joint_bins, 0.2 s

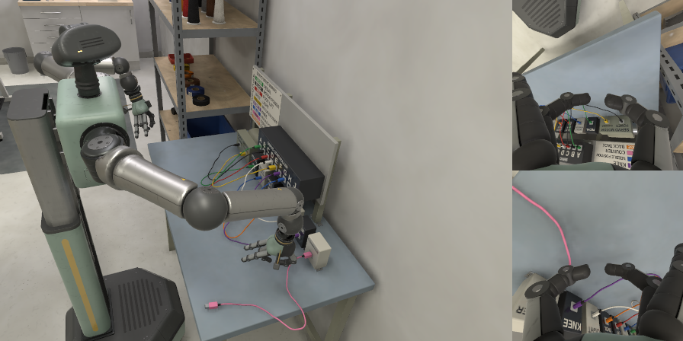R joints 101 62 -120 83 -67 17 -36, 523 -438 78, -2 18 -98, -85 51 11, 19, tips 0 -19 129, 23 102 129, 0 17 131, -23 103 129. L joints 88 125 -93 137 -67 10 -18, 266 440 155, 28 -27 -92, 52 85 -9, 18, tips 0 19 129, 23 -101 131, 0 -17 130, -23 -96 135. Torso joints 743. Base. Camera 99 -1102 1020, 36 73 -59, 92 -39 8

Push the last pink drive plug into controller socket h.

132 134 124 136 126 126 100 39 128 128 128 128 128 128 128 128 128 128 128 128 128 128 128 128 128 128 128 37 128 128 128 128 128 128 128 128 128 128 128 128 128 128 128 128
